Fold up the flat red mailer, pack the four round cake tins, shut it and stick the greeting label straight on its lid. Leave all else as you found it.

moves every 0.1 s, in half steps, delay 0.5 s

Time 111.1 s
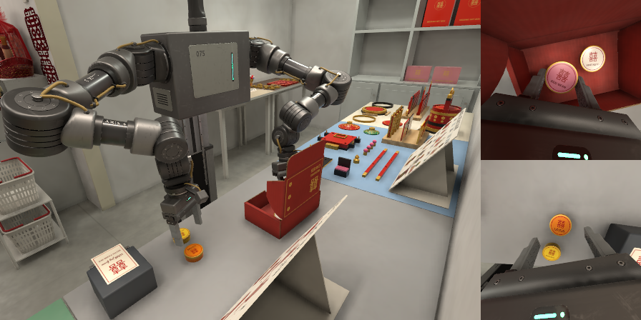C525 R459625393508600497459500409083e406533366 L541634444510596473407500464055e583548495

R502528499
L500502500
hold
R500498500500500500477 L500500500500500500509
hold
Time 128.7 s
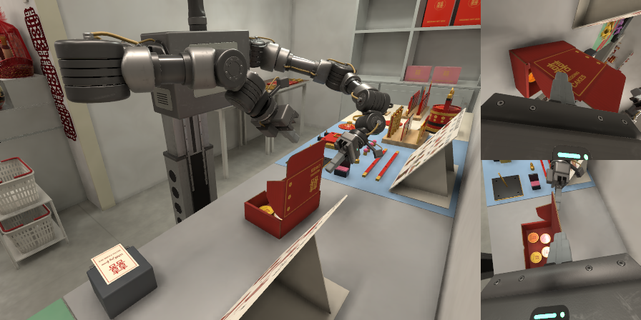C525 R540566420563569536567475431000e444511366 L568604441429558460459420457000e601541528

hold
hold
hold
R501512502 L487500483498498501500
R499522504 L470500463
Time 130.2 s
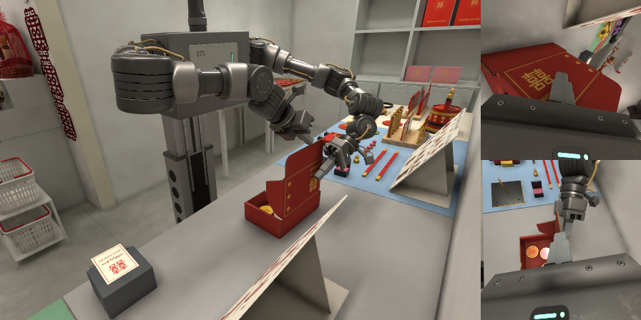C525 R547574434564568537568474431000e455517370 L553603429429557459460419457000e597547519

R484566517491502511500 L497502505
R484566517493504511500 L491506511e503500510
R479568521492504509500 L479506521e503502512
R474572526492504507500 L472510527
R474568526489504505500 L469516530502498493500
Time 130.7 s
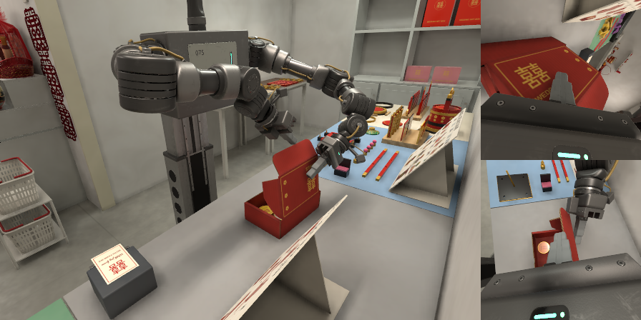C525 R538580444561572533568473432000e459518372 L550603432429557459460419457000e597548522

R474562526488504503500 L471520529502492487500
R477562521488504503500 L471522529501490483500
R482564518486504502500 L473524529503490480500
R488566510485502498500e520550525 L474528526504490480500
R493562506489502497500 L478532523505490482500
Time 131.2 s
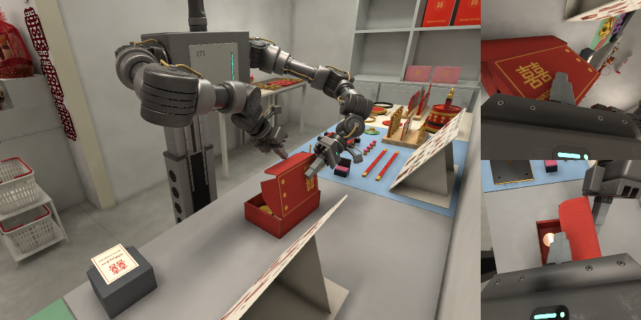C525 R532596450557578527568474432000e467528376 L547605434430558458459419457000e598549526

R498556501491502497500 L480534518506492484500
R499550498491502498500 L484534517506492486500
R499544498 L487532512505494490500
R496536501 L491530511503498495500
R486524515 L494526508
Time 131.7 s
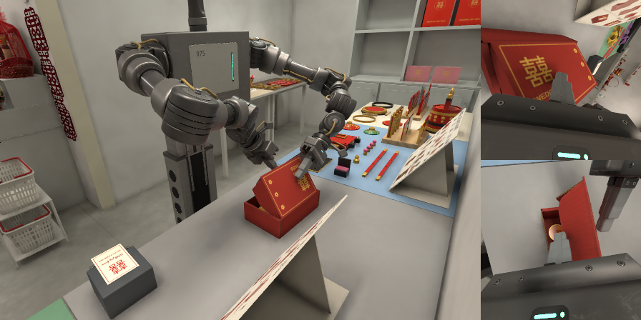C525 R527612455557581517567467433000e472540382 L541609440444568453451427452000e598552532

R471514523 L495524506
R453498512501500498500 L495526506
R440484487505500496500e433508465 L495530506
R425478458507498496500 L497532505
R418480443507496494500 L499530502
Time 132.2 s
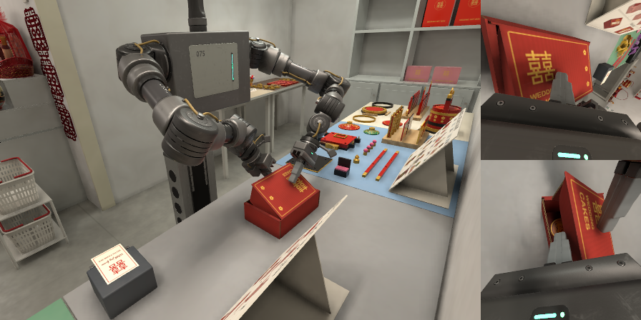C525 R526623456557581514566464434000e469551384 L538615444453574452448432448000e597555532

R418482433507496494500 L500526500
R421482430508496493500 L500522500e497504497
R421484430508496493500 L500520500
R418486435506496492526 L502518499
R415488438497500490500e333468508 L502512499
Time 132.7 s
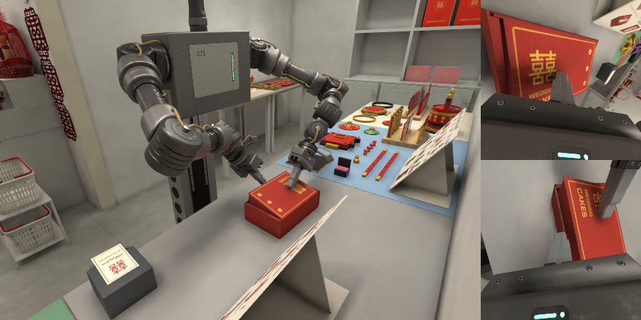C525 R512621454559579516566465434000e448555376 L537621445452574452448432448000e596559533

R411490439488502489500 L502504499
R408490442481506487500 L506486498
R407492446477506486500 L512466497
R406492451477506484500 L525456493
R402492452475506485500 L538460489
